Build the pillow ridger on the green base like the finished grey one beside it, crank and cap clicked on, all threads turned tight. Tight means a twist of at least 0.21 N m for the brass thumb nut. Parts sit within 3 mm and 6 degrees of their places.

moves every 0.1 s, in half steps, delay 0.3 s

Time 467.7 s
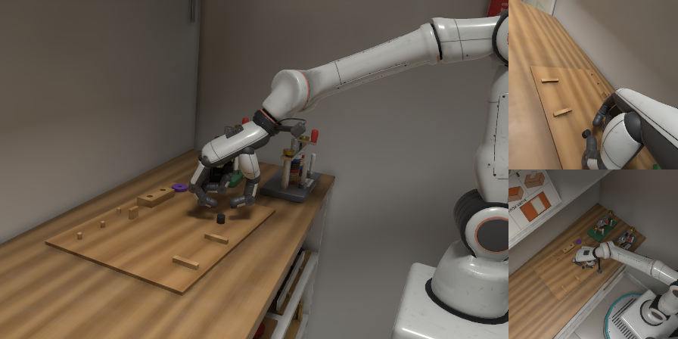C519 R487599463500600500401500484011t524543654i525590656m509562605r486557594l469555584e613499448

R503498503
hold
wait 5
R497508500
R494520500
R494528500
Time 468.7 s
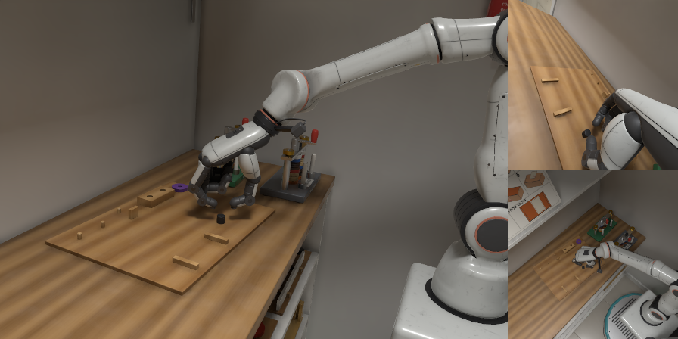C519 R487599463500600500401500484011t524543654i525590656m509562605r486557594l469555584e613499449

R499528501
R503524500
R503516500500502500500
hold
hold
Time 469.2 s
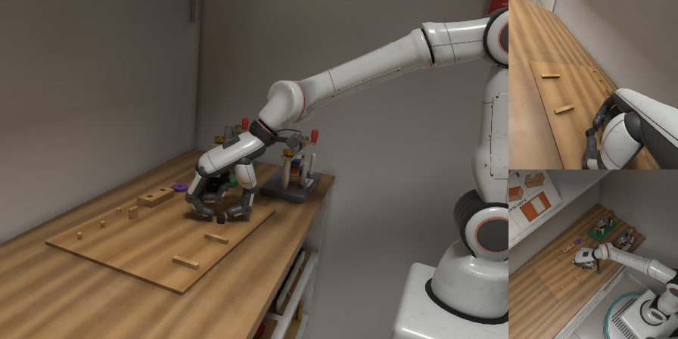C519 R486606463500600500401500484011t524543654i525590656m509562605r486557594l469555584e610499449

R501498501
hold
Rt500503500i500497500
Rt501505500i501495500
Rt500504500
Rt500503500i500495500
Rt500502500i500495500
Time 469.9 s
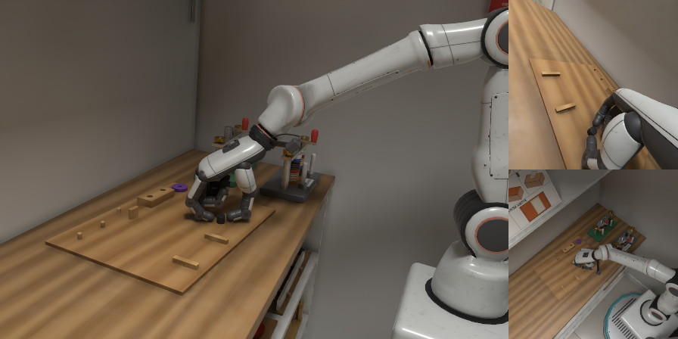C519 R486607463500600500401500485009t524545654i525589657m509562605r486557594l469555584e609499450

Rt500502500i500495500
Rt500500499i500499499r500500499
Rt501502498i501497497m500500497r500501497l501501497
Rt501505497i501495496m500500495r500500496l501501496
Rr500500496
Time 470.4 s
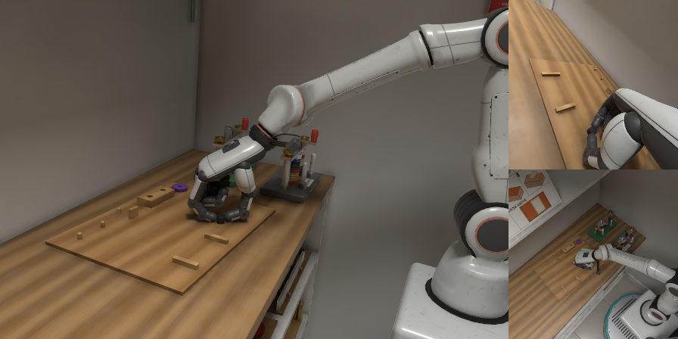C519 R486607463500600500401500485004t524548655i525583657m509562605r486557594l469555584e609499450

R501496501t500506498i501494498m500500495r500500496l501501496
R501482504t500506498m500500496r500500496
R502464511m500500496r500501496l501501497
R502444533500502500500t501507498i501494498m500500496r499501496l500501497
R502434557500504500500m500500496r499501496l500501497
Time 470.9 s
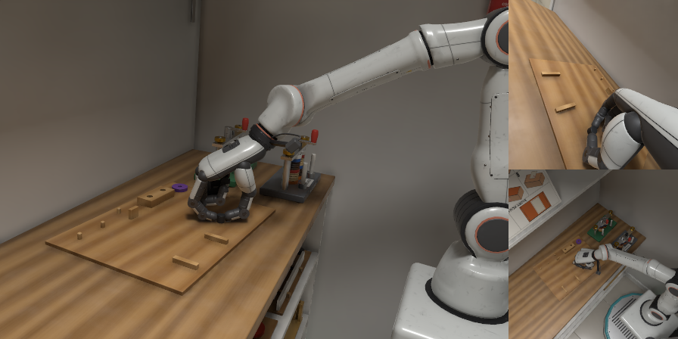C519 R486607463500600500401500485002t524549654i526582656m509562598r486557588l470557579e609499450

R503430575500508500500i501493497m500500496r499501496l500501497
R502430584499510499500m500501496r500501497l500501497
R501430585499512499500
R502434587501514499500m500502498r500502498
R502438589501514499500
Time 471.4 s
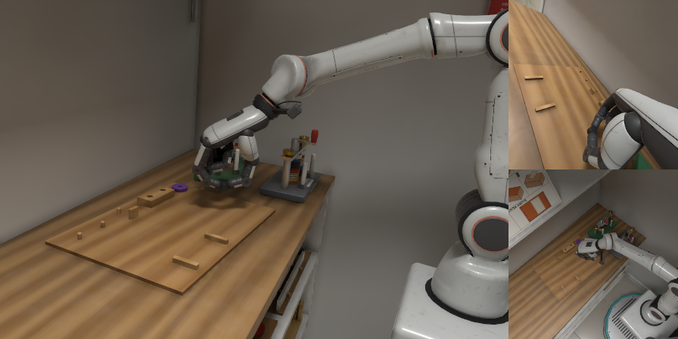C519 R486591477499600500401499489002t524549654i526582656m509562592r486558582l469559574e612499450

R502440592501514499500
R501442595501514499500
R503446594501516501500
R501450595501516501500
R503454597501514499500
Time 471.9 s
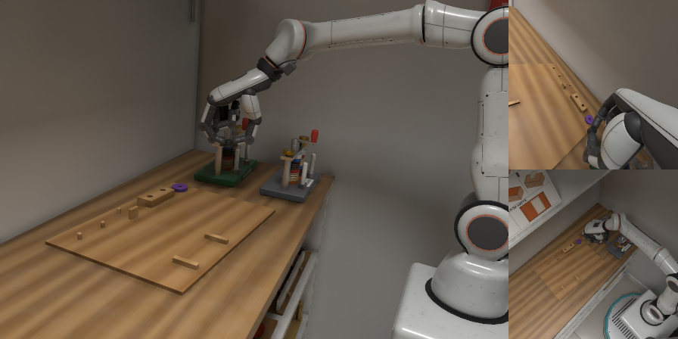C519 R486572504500600499400500503003t524549654i526582656m509564589r486560580l469559573e607500455

R501462601501514499500
R501470603503514500500
R504484606503514500500
R504500606503512500500
R501526595501510501500
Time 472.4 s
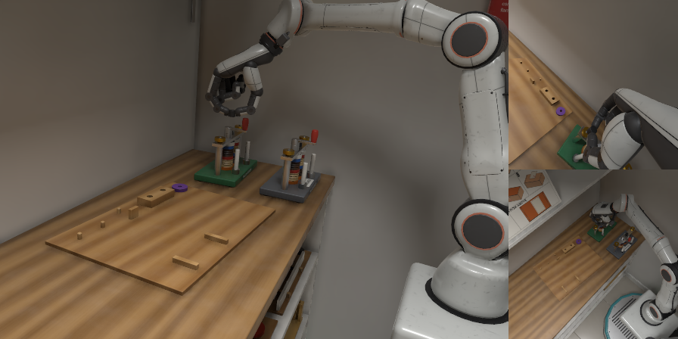C519 R486561529500600499401500516003t524549654i526582656m509564589r486560580l469559573e601502463

R502548578501510501500
R501556550501508501500
R503552524
R501540507503502500500
R500522500
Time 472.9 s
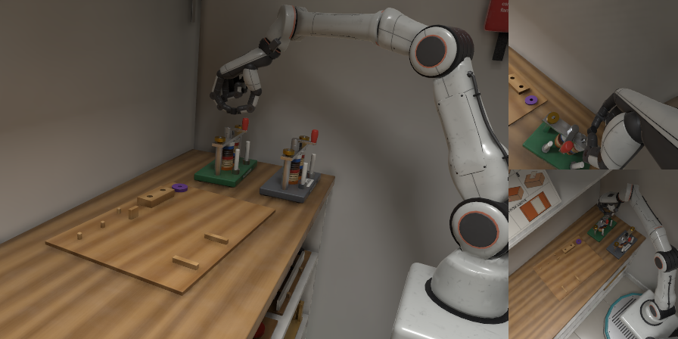C519 R486568555500600499404500527003t524549654i526582656m509564589r486560580l469559573e591510478

R500508497
hold
hold
hold
hold
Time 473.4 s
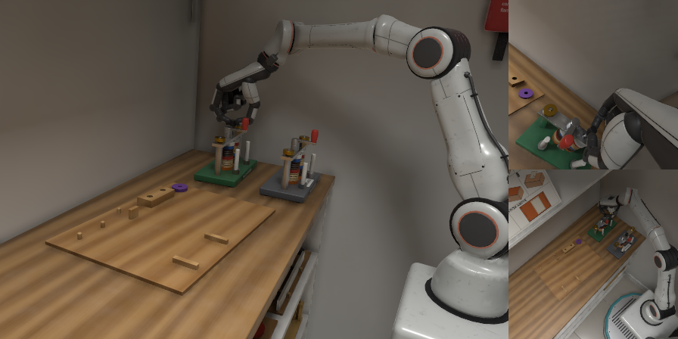C519 R486575557500600500404500528003t524549654i526582656m509564589r486560580l469559573e591510478

hold
R502498496
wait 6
R504504502
R507510502501500501500
R506512500
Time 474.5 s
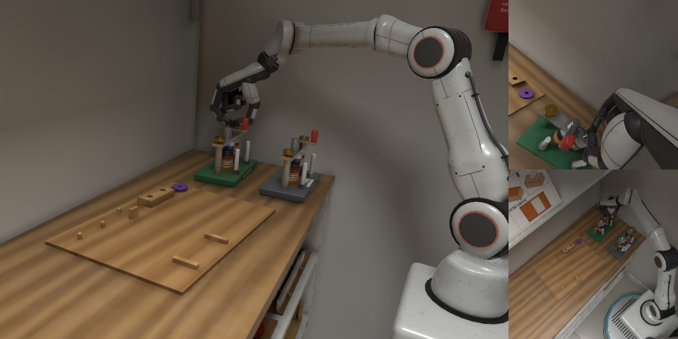C519 R486575556500600500404500527003t524549654i526582656m509564589r486560580l469559573e591510478

R504508499
R501510499
R500510500
R501514499
R501514499
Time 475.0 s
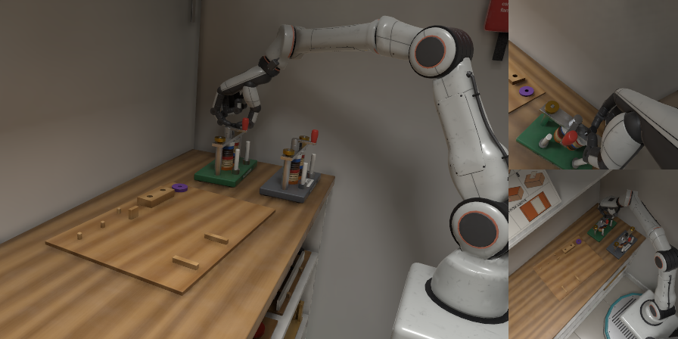C519 R487577556500600500404499527003t524549654i526582656m509564589r486560580l469559573e592509477

R501508499
hold
hold
Rt501503499i501496499
R501498499t500499500i500499500
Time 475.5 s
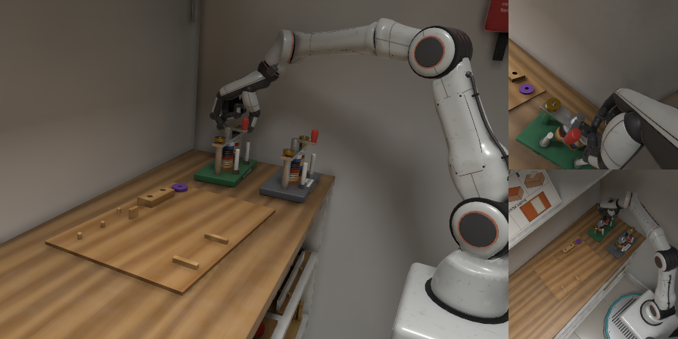C519 R487581556500600500404499527003t524549654i526582656m509564589r486560580l469559573e592510478

Ri500501500
R501498499t500499500i500502500
Rt500498500i500502500
Rt500497500i499503500
Rt500497500
Rt500499500i499503500m500499505r500499502l500498503
Ri500502500m500498510r500499505l501497504
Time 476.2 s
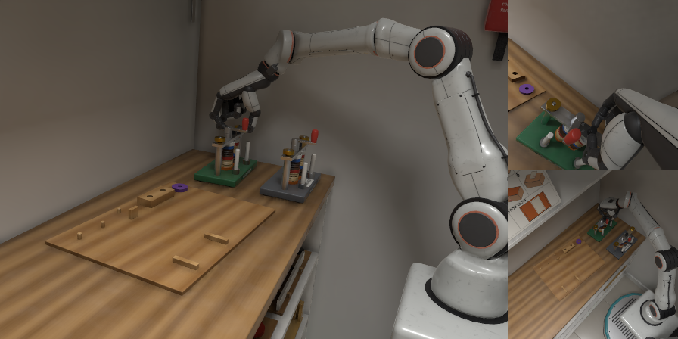C519 R487581556500600500404499527006t524547654i526584657m509564589r486560580l469559573e592510478

Rm500497511r500499505l501497508
Rm499499509r500498509l500500505
Rm499500506r500499507l500499503
R501492499r500499507l500500502
R501484499m500500503r500500503l501500502
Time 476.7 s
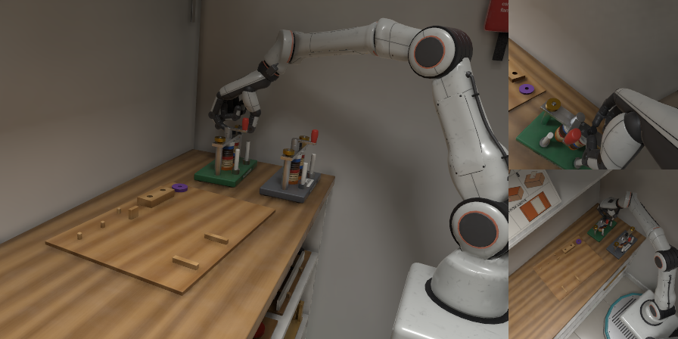C519 R487581556500600500404499527009t524545654i525588657m509562598r486559584l470556577e592510478

R500478497499500499500r500500502l501500502
R500478497l501500502
R499484499l500500502
Rl500500502
hold
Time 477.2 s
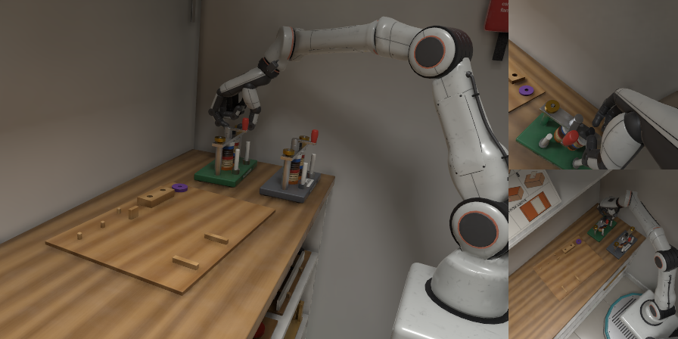C519 R487578556500600500404500528009t524545654i525589657m509561605r486557593l470556582e592510478

hold
Rt500505501i500495500
hold
Rt500504500i500495500
Rt500503500i501494500
hold
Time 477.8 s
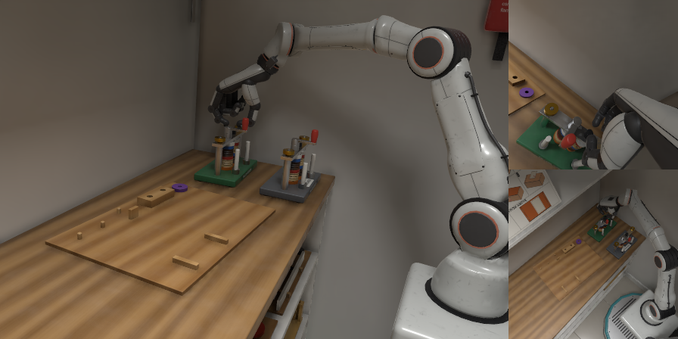C519 R486576556500600500404500527005t524547655i525586657m509561605r486557594l469556584e591510478

Rt500503500i501494500
Rt500503500i500494500
Rt500504500i500494500
Rt500504500i500496499
Rt500504500
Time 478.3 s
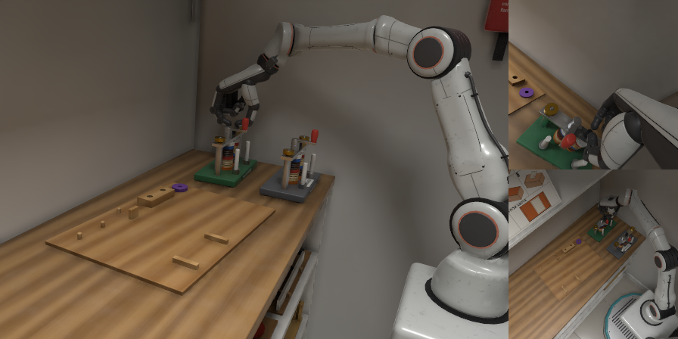C519 R486576556500600500404500527000t524551655i526580657m509561605r486557594l469556584e591510478

Rt500505499
Rt501502498i501496498
Rt501503497i501494497m500499495r500500496l501501496
R501500499t500501499i500496499
R501502499i500498499m500500495r500500496
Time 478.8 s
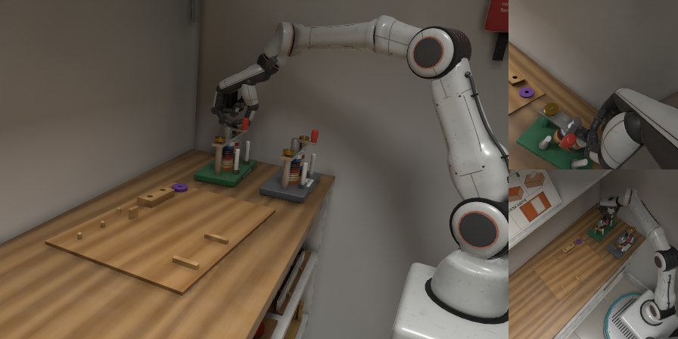C519 R486576556500600500404500527000t524557655i526575657m509561605r486557594l469556584e591510478

R501502499i501499499m499500496r499501496l500500497
R503504500t500502499m499501497l500500497
R503510500m500501498
R501514499t500501499m500501499r500501499
R503520497t501505498i501496498l501500500
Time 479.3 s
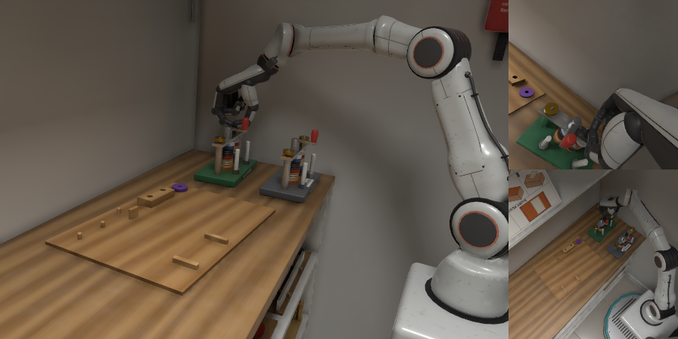C519 R486577556500600500404500527000t524556654i527574656m509561598r486558588l470557579e591510478

R503524497t502513494i502488494
R503530497t503521490i503481490m501501497r500501497l500501498
R503532497t503520490i501481490m501500496r500501496l500501497
R504534499i500483491m500500496l500501497
R504534502m500500496r500501497l500501497
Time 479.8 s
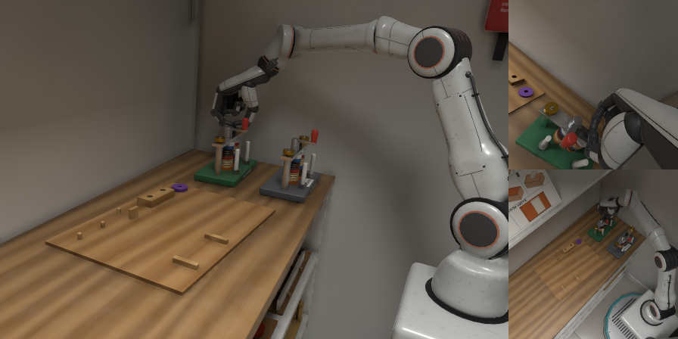C519 R486577556499600500404499528000t524558652i531571654m509562596r486559586l470557578e591510478

Ri503483490m500501497r500501497
Rm500501497l500501498
Rr499502498
Rm500501499
R504528502t505516493i503486493
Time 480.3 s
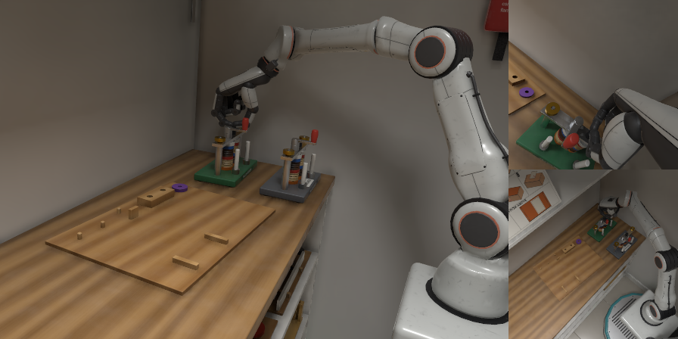C519 R486578556499600500404499527000t522558652i528571653m509563590r486560580l469559573e591510478

R505518503t504513495i502488495
R505508503t504511496i502490496m500500501r500500501l501499501
R504498504t503502499i500501499m500500503r500500504l500500503
R504494502t502491502i498513502m500500510r500497507l502496507
R503492500t501487503i496516502m500498515r500496511l501498506
Rt501489502
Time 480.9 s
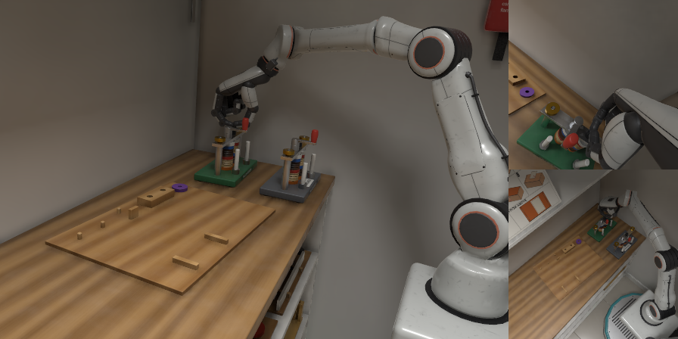C519 R486577556500600500404500527000t523558653i529572654m509564590r486561580l469559573e591510478

Rt500494500m500498505r500499507l500500502
Rm500500502r500500503l500500502
R501500499l500500502
R501504499l501500502
R501508499l501500502
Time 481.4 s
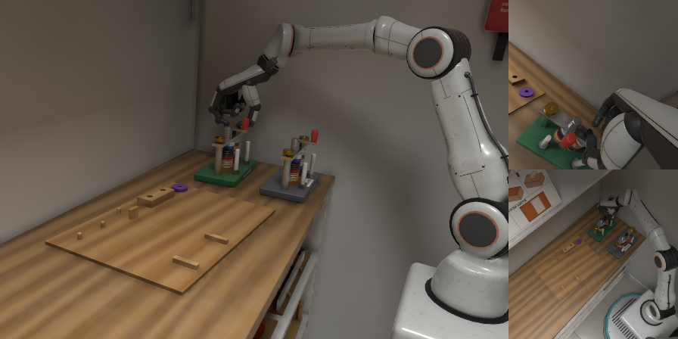C519 R486577556500600500404500527008t524545654i525588657m509562605r486557593l469556581e591510478

R501512499
R503514497l500499502
R501512499t500505500i500495500l501499502
R501506499
R501504499t500499500i501495500
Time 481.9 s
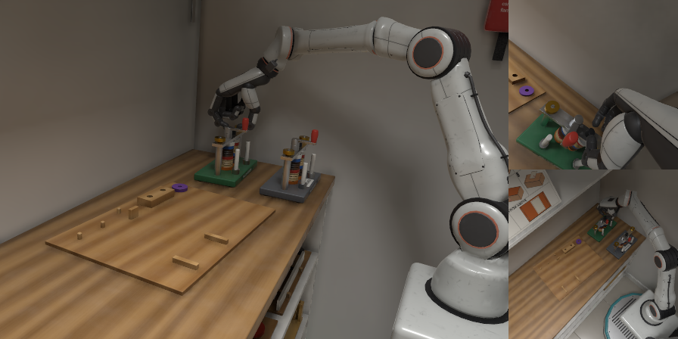C519 R486580556500600500404501527009t524544654i525588657m509562606r486557594l469556584e591510478

Rt500498500i501495500
Ri500495500
Ri500499500
Rt500504499i500498498m499500499r500500499l500500499
R503496497t501508497i501495496m500499495r500500496l500500496
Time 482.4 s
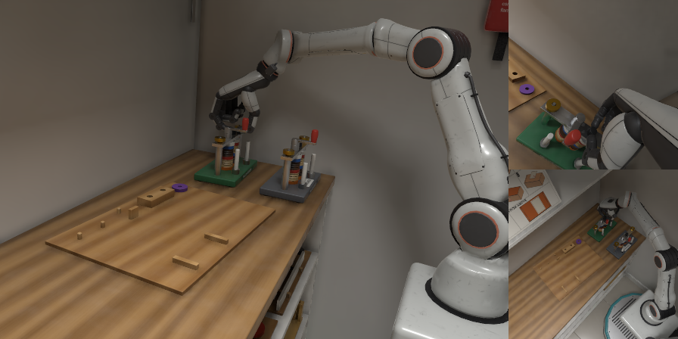C519 R486581556500600500404500527006t524545655i526582657m509562606r486557594l470556585e591510478

R501494499t501510497i501492496l501500496
R501492499m500500495r500500496l501501496
Rt501509497i501491496m500500495r500500496l501501496
R501492499i502491496r500500496
Rt501509496m500500496r500501496l500501497
Rm500500496r500501496l500501497
